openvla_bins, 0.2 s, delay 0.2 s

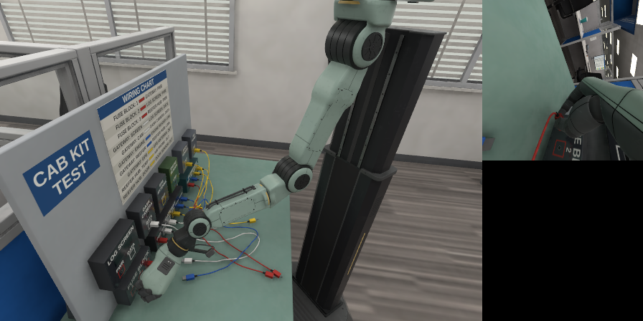R -286 395 790, -61 59 54, -24 50 -83, 0, tips 20 44 148, 21 70 150, 8 55 75, -13 52 67. Base. Camera 816, 4 -85 -53

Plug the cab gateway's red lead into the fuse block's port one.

128 128 128 128 128 128 0 129 135 124 130 122 124 128 128 128 128 128 128 128 128 128
